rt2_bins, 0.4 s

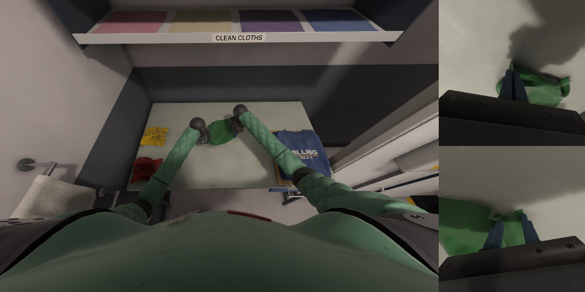R 752 -100 815, -7 13 -99, -84 -54 -1, 34. L 679 83 837, 15 -17 -97, 99 6 14, 3. Base. Head 0 58. Camera 130 -1 1664, 52 0 -85, 0 -100 0

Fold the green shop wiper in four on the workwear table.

0 131 131 128 127 129 128 201 128 128 128 128 128 128 255 128 128 128 128 128
